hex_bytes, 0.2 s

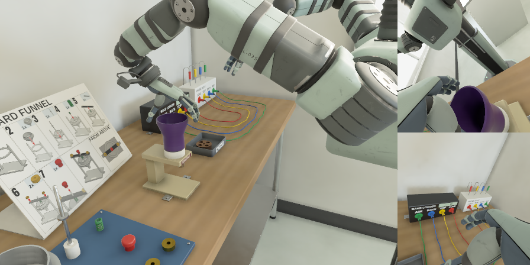R 109 211 1024, -50 86 -9, -17 1 99, 73, tips 13 -3 104, 20 82 105, 5 82 105, -8 34 55. L -77 273 695, 0 100 0, -100 0 5, 81, tips 12 23 96, 18 -101 97, 3 -102 98, -11 -102 95. Base. Camera 1289, -1 40 91, 100 3 0

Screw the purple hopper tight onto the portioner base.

8017F97FD8008008001AD8008008008008008008008008008008008008067DF80280380025B01E800800800800800800800800800800800800800800800
